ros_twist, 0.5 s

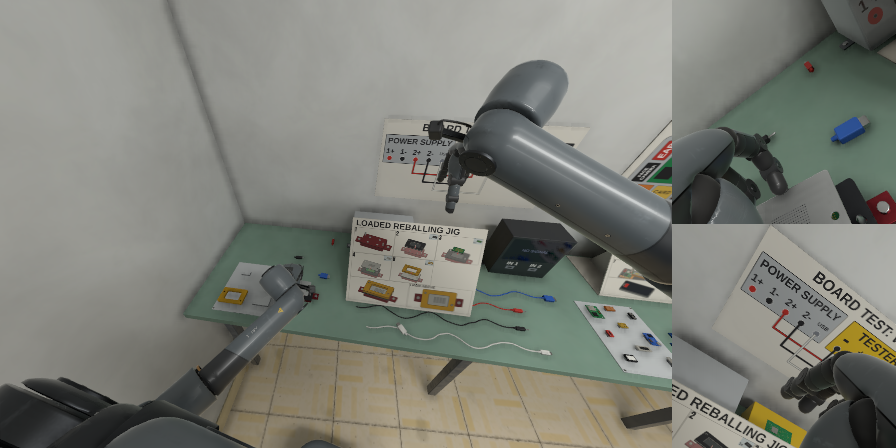R 597 -88 475, 0 0 -100, 100 0 0, 96, tips 17 -13 122, 29 106 124, 6 107 125, -18 107 121. L 528 288 51, 2 3 -100, -96 -28 -3, 28, tips 17 -16 110, 27 -76 110, 6 -44 66, -13 -42 59. Base. Camera 131 24 742, 72 22 -66, 29 -96 0

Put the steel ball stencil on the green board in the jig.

right_twist: {linear: {x: 0.000, y: 0.000, z: 0.000}, angular: {x: 0.00, y: 0.00, z: 0.00}}
right_gripper: {position: 0.096}
right_thumb: {thumb_x: 0.000, thumb_y: 0.000, thumb_z: 0.000}
right_index: {index_x: 0.000, index_y: 0.000, index_z: 0.000}
right_middle: {middle_x: 0.000, middle_y: 0.000, middle_z: 0.000}
right_ring: {ring_x: 0.000, ring_y: 0.000, ring_z: 0.000}
left_twist: {linear: {x: -0.002, y: -0.013, z: -0.014}, angular: {x: -0.03, y: 0.01, z: 0.01}}
left_gripper: {position: 0.025}
left_thumb: {thumb_x: 0.000, thumb_y: 0.000, thumb_z: 0.000}
left_index: {index_x: 0.000, index_y: 0.000, index_z: 0.000}
left_middle: {middle_x: 0.000, middle_y: 0.000, middle_z: 0.000}
left_ring: {ring_x: 0.000, ring_y: 0.000, ring_z: 0.000}
cmd_vel: {linear: {x: 0.000, y: 0.000}, angular: {z: 0.000}}
